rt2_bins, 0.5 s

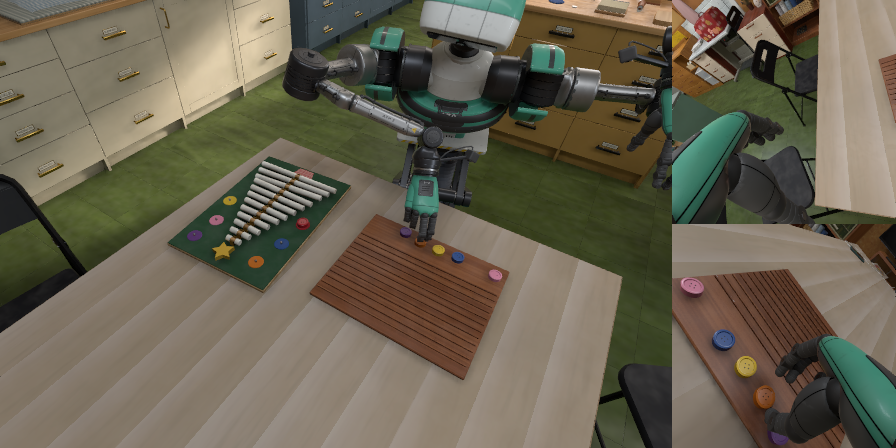R 481 -12 59, -1 0 -100, 99 13 0, 38, tips 15 20 124, 24 73 125, 6 74 125, -10 40 66, -21 39 59. L 454 367 318, 0 0 -100, -98 -18 0, 96, tips 15 12 123, 21 -106 124, 4 -106 125, -13 -107 122, -28 -104 102. Base. Camera 1214 -52 760, -69 -17 -70, -26 97 2

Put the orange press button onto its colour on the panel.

0 129 129 102 130 129 128 152 128 128 128 128 128 128 128 128 128 128 128 128 128 128 128 128 128 128 128 128 128 0 128 128 128 128 128 128 128 128 128 128 128 128 128 128 128 128 128 128
